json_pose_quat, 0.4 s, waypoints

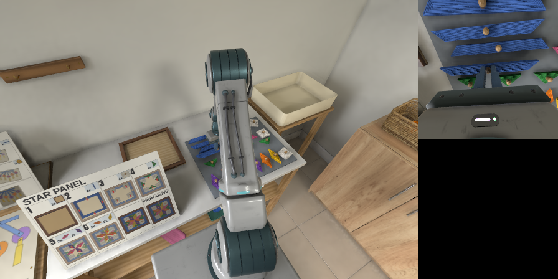R 526 -182 50, 1 1 -100, 1 -100 -1, 11. Base. Camera -6 116 798, 60 -28 -75, -43 -90 0
{"arm": {"position": [0.526, -0.182, 0.050], "rotation": [0.004, -1.000, -0.006, -0.004], "gripper": 0.011}, "base": [0.000, 0.000, 0.000]}

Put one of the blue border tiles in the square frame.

{"arm": {"position": [0.551, -0.145, 0.073], "rotation": [0.002, -0.994, 0.112, -0.004], "gripper": 0.000}}
